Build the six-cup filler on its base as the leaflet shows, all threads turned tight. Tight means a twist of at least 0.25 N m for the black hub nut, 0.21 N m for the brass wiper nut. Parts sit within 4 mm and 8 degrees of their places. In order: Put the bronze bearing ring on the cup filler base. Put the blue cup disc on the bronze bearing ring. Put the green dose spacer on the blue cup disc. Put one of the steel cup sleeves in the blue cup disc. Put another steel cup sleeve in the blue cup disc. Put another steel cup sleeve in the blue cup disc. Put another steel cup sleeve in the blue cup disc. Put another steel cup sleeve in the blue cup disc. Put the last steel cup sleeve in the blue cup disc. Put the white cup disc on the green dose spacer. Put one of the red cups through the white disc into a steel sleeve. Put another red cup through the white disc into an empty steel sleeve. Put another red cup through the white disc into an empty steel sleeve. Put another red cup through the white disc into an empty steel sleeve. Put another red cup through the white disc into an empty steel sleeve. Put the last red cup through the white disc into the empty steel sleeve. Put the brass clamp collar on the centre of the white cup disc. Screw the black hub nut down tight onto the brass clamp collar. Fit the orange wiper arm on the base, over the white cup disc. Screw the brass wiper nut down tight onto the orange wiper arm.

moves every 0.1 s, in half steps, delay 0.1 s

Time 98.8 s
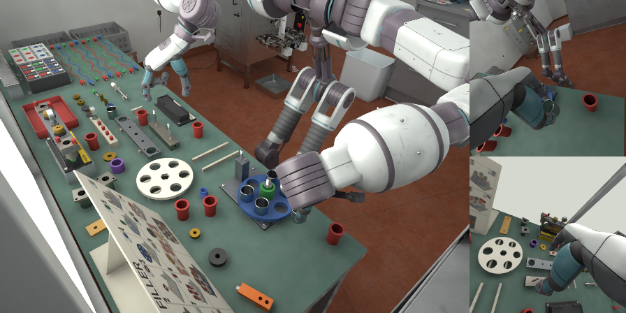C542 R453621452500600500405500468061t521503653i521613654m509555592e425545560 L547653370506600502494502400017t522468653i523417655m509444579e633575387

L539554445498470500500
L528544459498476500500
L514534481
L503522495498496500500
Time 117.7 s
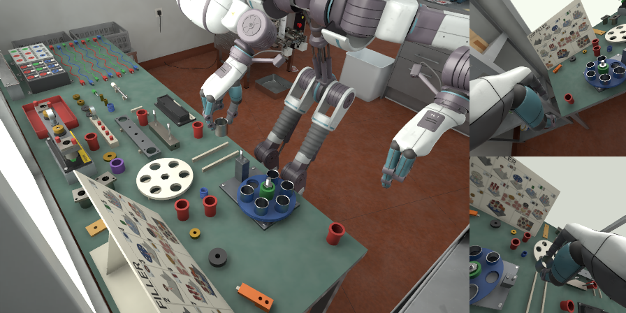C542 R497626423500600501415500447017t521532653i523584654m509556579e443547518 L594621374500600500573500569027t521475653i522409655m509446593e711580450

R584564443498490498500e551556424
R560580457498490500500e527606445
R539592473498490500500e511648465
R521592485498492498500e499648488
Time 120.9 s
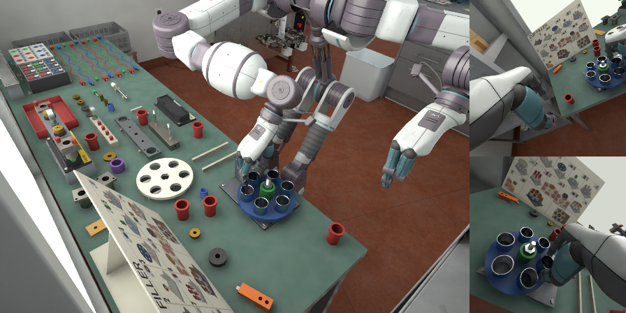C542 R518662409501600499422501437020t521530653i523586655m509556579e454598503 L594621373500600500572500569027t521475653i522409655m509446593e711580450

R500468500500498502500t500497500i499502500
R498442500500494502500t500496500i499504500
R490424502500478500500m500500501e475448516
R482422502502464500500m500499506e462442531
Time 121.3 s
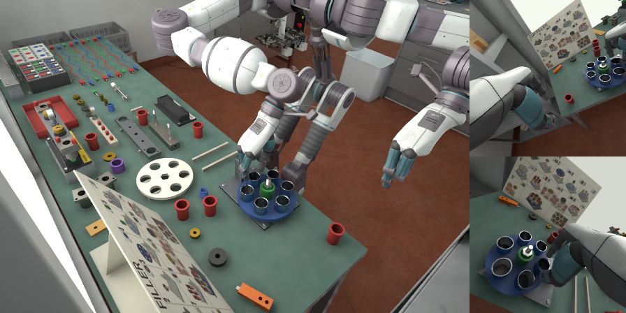C542 R518655409500600500424500435024t521528653i522588655m509556579e453594503 L594621373500600500573500569027t521475653i522409655m509446593e711580450

R486450503500474500500m500498509e472464524
R494484501500490498500m500498509
Rm500500507
Rm500500505
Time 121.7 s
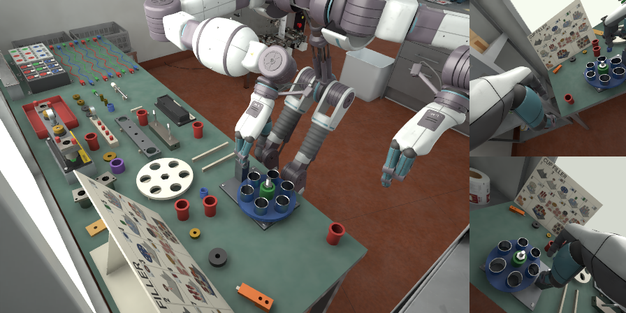C542 R516644410501600500436500423026t521526653i522590655m509554587e447586508 L594621374500600500573500569027t521475653i522410655m509446593e711580450

hold
hold
R490476502500486500500t500496500i499504500
R478454503500470500500t500493500i499507500
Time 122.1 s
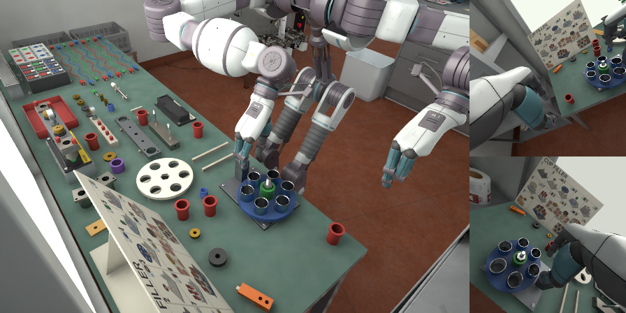C542 R516644409501600500436501423026t521526653i522590655m509554592e447587508 L594621373500600500572500569027t521475653i522409655m509446593e711580450

R456456505500464500500t500490500i499510500
R440478507500464500500t500489500i500511500e452482563
R432496506500462500500t500488500i500511500e451492570
R432508506500462498500t500488500i500511500e456504571
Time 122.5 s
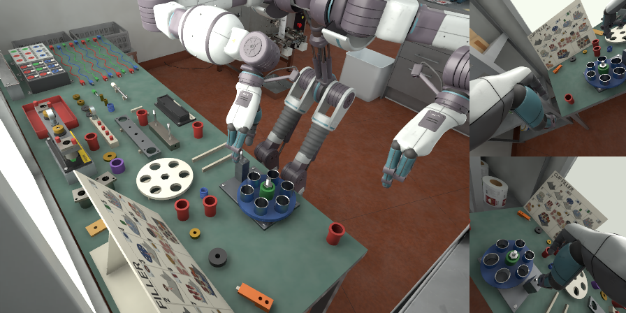C542 R508637410500600500457500410040t521517653i521600655m509554592e439582518 L594621374500600500573500569027t521475653i522410655m509446593e711580450

R432518508500462498500t500489500i500510500e460512570
R434520506500462498500i500507500e467512564
R434524506500464498500t500496500e471514557
R434524506500464498500e476512552
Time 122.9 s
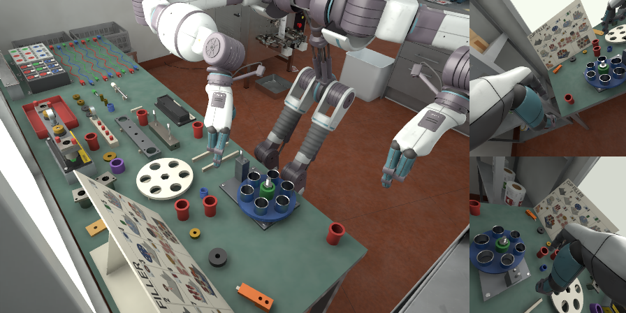C542 R493639412500600501484501401060t521503653i521613655m509554592e431583532 L594621374500600500573500569027t521475653i522409655m509446593e711580450

R436530507500464500500
R436526505498462500500
R438530507500462498500
R436528505500464498500
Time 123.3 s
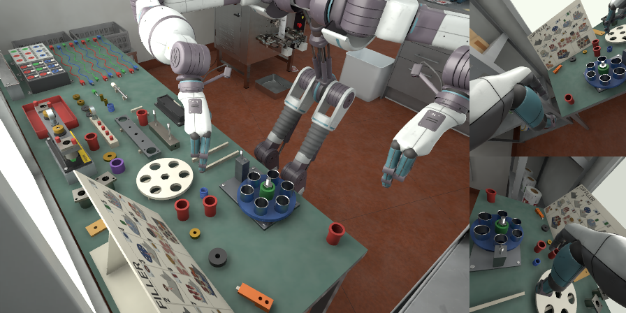C542 R480645413500600500512500401062t521502653i521614655m509554592e427586541 L594621374500600500573500569027t521475653i522410655m509446593e711580450

R438528505500464500500
R438532507500462500500
R438530507500462500500
R440532507500462500500
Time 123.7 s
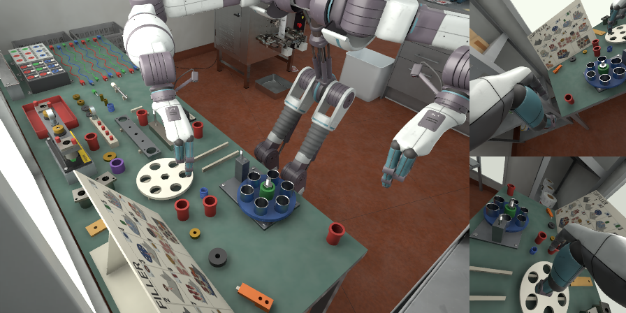C542 R466651414500600500539500408062t521502653i521614655m509554592e426591546 L594621374500600500572500569027t521475653i522409655m509446593e711580450

R444532506500464500500
R450534505500468500500e509524486
R465528501500478500500
R484522501500486502500
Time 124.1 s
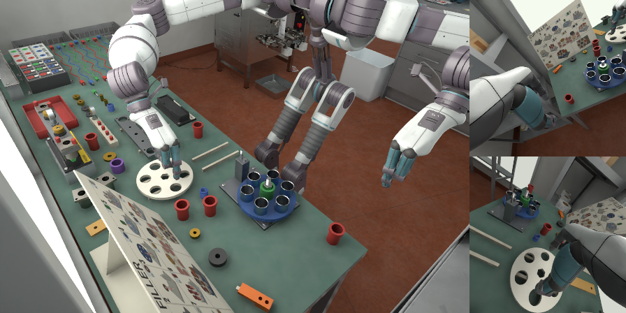C542 R454658416501600500562499422062t521502653i521614655m509554592e427599545 L594621374500600500572500569027t521475653i522409655m509446593e711580450

R496514501
R500508500
hold
R500502500
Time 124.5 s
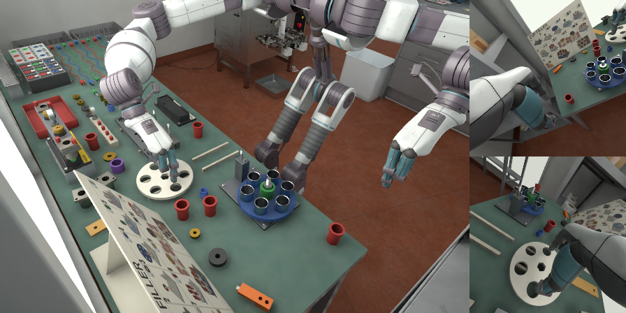C542 R451661416500600500567500426062t521502653i521614655m509554592e428601544 L594621374500600500572500569027t521475653i522409655m509446593e711580450

hold
hold
R502514498
R501528496
R502534498
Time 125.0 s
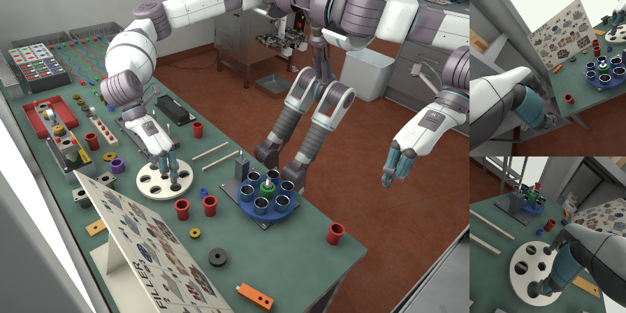C542 R452664416500600500567500425062t521502653i521614655m509554592e428601544 L594621374500600500572500569027t521475653i522409655m509446593e711580450

R500530498
R500524500500502500500
R500520502
R500514500
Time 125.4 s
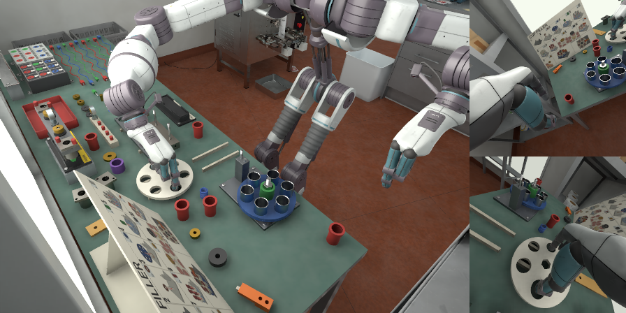C542 R452670415500600500566500425062t521502653i521614655m509554592e429605543 L594621373500600500573500569027t521475653i522409655m509446593e711580450

R498510500
hold
R500500500
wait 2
Rt500502500i500499500
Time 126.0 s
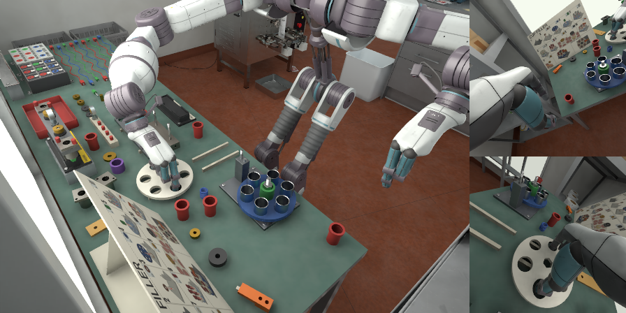C542 R452671415500600500566500425062t521502653i521614655m509554592e430606543 L594621374500600500572500569027t521475653i522409655m509446593e711580450

Rt500506500i500496500
hold
Rt500505500i500496500
Rt500501500i500496500
Rt500499500i500496500
Rt500499500i500496500
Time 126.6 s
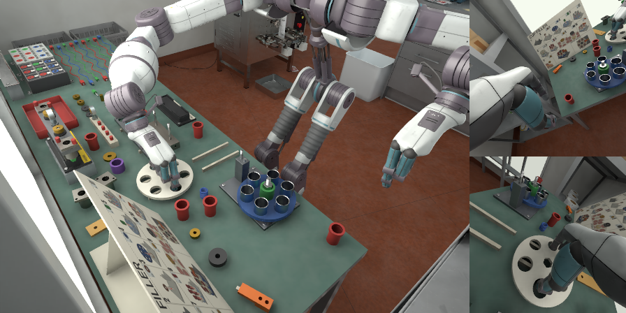C542 R452671415500600500566500425054t521507653i521608655m509554592e430606543 L594621374500600500572500569027t521475653i522409655m509446593e711580450

Rt500504500
Rt501513500i501489500m500500498
Rt501521499i502482499m500499496
Rt501523499i502479499
R500492500t501524498i502477498m500500496e498490498
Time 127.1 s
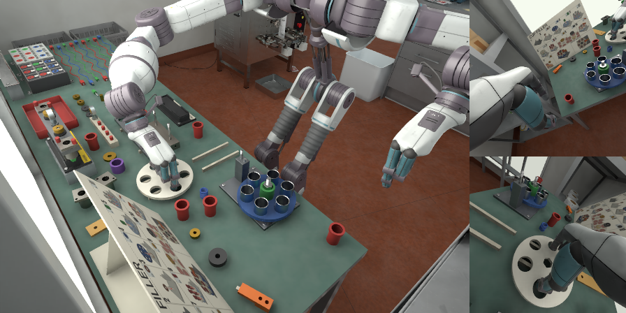C542 R452671415500600500566500425051t522509653i521606655m509554590e430606543 L594621374500600500573500569027t521475653i522409655m509446593e711580450

R500484500m500500496e496486499
R500478500m500500496e496486501
R500480500m500500496
R502466500
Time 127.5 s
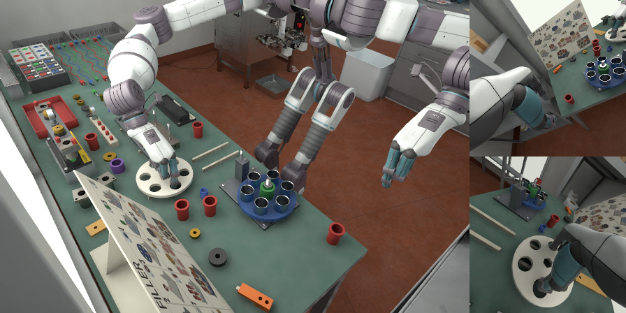C542 R452669415500600500566500425050t522510653i521606655m509554585e429604543 L594621373500600500573500569027t521475653i522409655m509446593e711580450

R506454499m500500496 L500500500
R518432496
R535418493e494454491
R558416486500502500500m500501498e497450484
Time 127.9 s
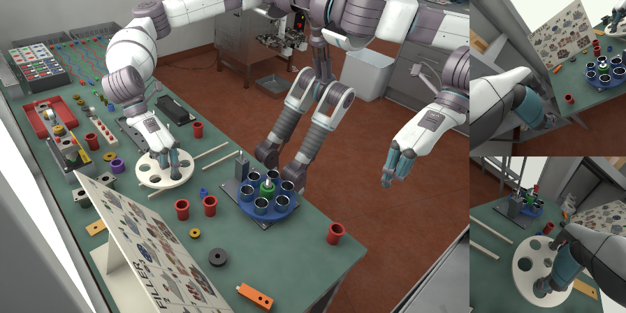C542 R454657415500600500566500425050t522510653i521606655m509554581e428600543 L594621373500600500573500569027t521475653i522410655m509446593e711580450

R578424481e501454477
R592444478e507466468
R597454477500502500500e512470463
R603466476e516474460
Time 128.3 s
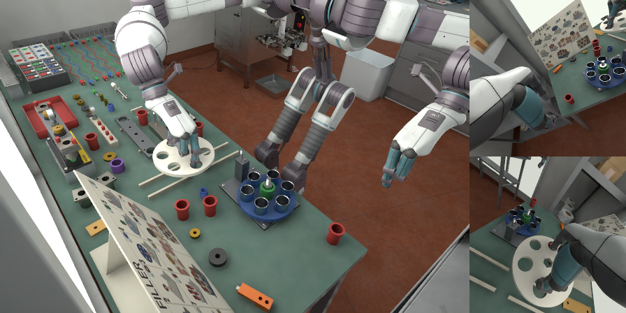C542 R472643411500600500565500424050t522510653i521606655m509555579e428590538 L594621373500600500572500569027t521475653i522409655m509446593e711580450

R603470476m500501499
R607478475500502498500
R607478475e528480447
R607482475e530478447
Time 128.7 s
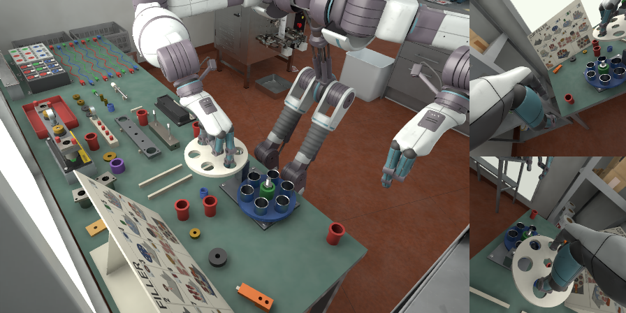C542 R494637405500600500564500423051t522510653i521606655m509556578e433586528 L594621373500600500572500569027t521475653i522409655m509446593e711580450

R607488475500502500500e533482446
R608502477e537492445
R601512476e539498445
R580536483e532512458
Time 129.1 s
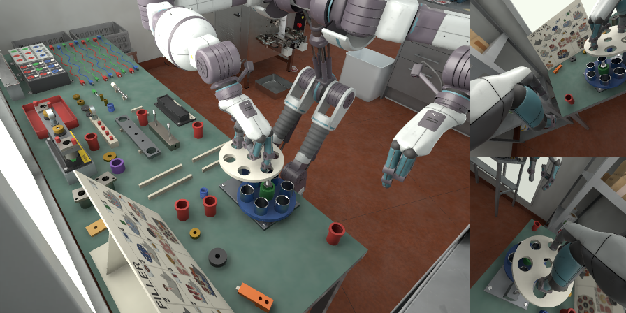C542 R518636400500600501563501422051t522510653i521606655m509556578e440581516 L594621373500600500572500569027t521475653i522409655m509446593e711580450

R553548489e523522473
R523544495498502498500e512524489
R508532498e504520499
R498516500
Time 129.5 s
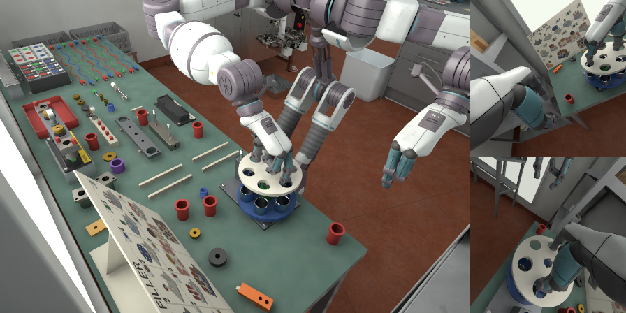C542 R528645397500600500563500422051t522510653i521606655m509556578e446585509 L594621373500600500573500569027t521475653i522409655m509446593e711580450

R500510502500500500500
R500502500
hold
hold
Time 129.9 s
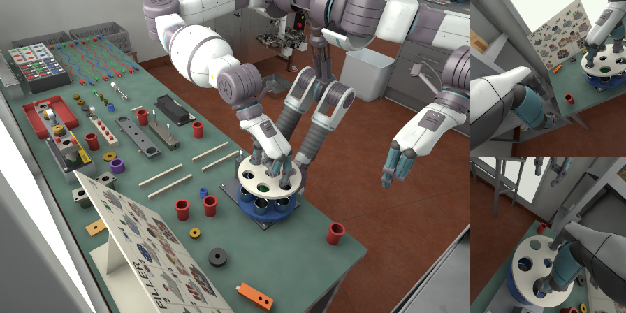C542 R528647397500600500562500422051t522510653i521606655m509556578e446587509 L594621373500600500572500569027t521475653i522409655m509446593e711580450

hold
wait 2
R500512500502498498500
R500526500
R500532500
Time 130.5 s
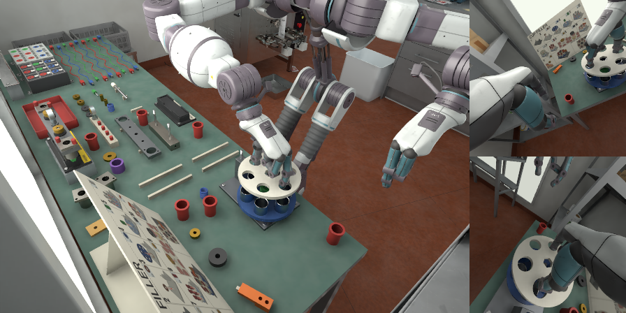C542 R528648397501600500563500422051t522510653i521606655m509556578e446588509 L594621373500600500572500569027t521475653i522409655m509446593e711580450

R500524500
R500516500
R500510500
R500510498
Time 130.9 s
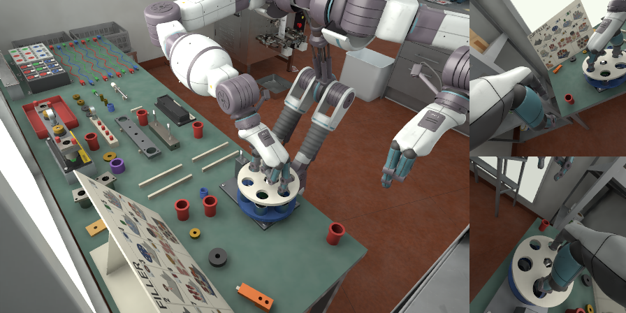C542 R527654397501600501563500422051t522510653i521606655m509556578e447592509 L594621373500600500573500569027t521475653i522409655m509446593e711580450

R499508496
R500506498
R500504502
R500504502
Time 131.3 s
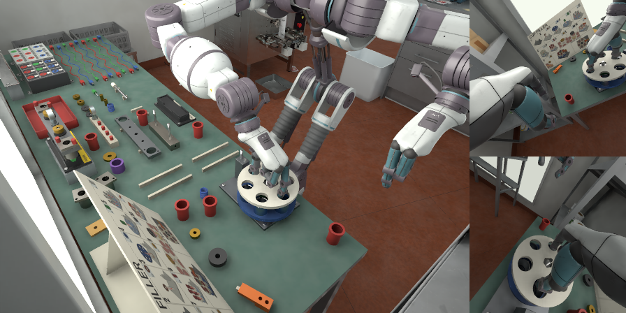C542 R527656397501600501563500422051t522509653i521606655m509556578e447593509 L594621373500600500572500569027t521475653i522409655m509446593e711580450

hold
hold
hold
R500500500
